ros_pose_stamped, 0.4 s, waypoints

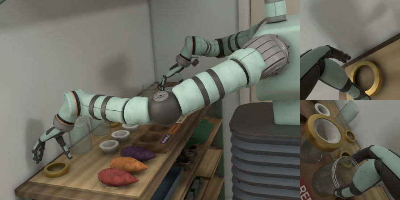R 438 -97 127, -2 -4 -100, 94 34 -3, 61, tips 10 3 104, 18 76 106, 4 76 105. L 670 422 59, 0 0 -100, -94 -34 0, 81, tips 12 11 103, 18 -87 105, 3 -90 106. Base. Camera -17 1247 539, 37 -88 -30, -93 -36 -9
right_pose: {position: {x: 0.4376, y: -0.0973, z: 0.1265}, orientation: {x: 0.576, y: 0.817, z: -0.021, w: 0.004}}
right_gripper: {position: 0.0609}
right_thumb: {thumb_x: 0.0103, thumb_y: 0.0026, thumb_z: 0.1044}
right_index: {index_x: 0.0179, index_y: 0.0759, index_z: 0.1056}
right_middle: {middle_x: 0.0037, middle_y: 0.0762, middle_z: 0.1053}
left_pose: {position: {x: 0.6703, y: 0.4220, z: 0.0595}, orientation: {x: -0.818, y: 0.575, z: 0.001, w: 0.001}}
left_gripper: {position: 0.0806}
left_thumb: {thumb_x: 0.0125, thumb_y: 0.0109, thumb_z: 0.1031}
left_index: {index_x: 0.0183, index_y: -0.0866, index_z: 0.1051}
left_middle: {middle_x: 0.0031, middle_y: -0.0897, middle_z: 0.1058}
base: {forward: 0.0000, left: 0.0000, turn_left: 0.000}

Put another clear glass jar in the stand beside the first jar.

right_pose: {position: {x: 0.4380, y: -0.0968, z: 0.1326}, orientation: {x: 0.576, y: 0.817, z: -0.021, w: 0.004}}
right_gripper: {position: 0.0653}
right_thumb: {thumb_x: 0.0102, thumb_y: 0.0001, thumb_z: 0.1042}
right_index: {index_x: 0.0182, index_y: 0.0786, index_z: 0.1055}
right_middle: {middle_x: 0.0036, middle_y: 0.0790, middle_z: 0.1052}
left_pose: {position: {x: 0.6709, y: 0.4218, z: 0.0589}, orientation: {x: -0.818, y: 0.575, z: 0.001, w: 0.001}}
left_thumb: {thumb_x: 0.0126, thumb_y: 0.0100, thumb_z: 0.1037}
left_index: {index_x: 0.0183, index_y: -0.0881, index_z: 0.1050}
left_middle: {middle_x: 0.0032, middle_y: -0.0899, middle_z: 0.1057}
base: {forward: 0.0002, left: 0.0001, turn_left: 0.000}
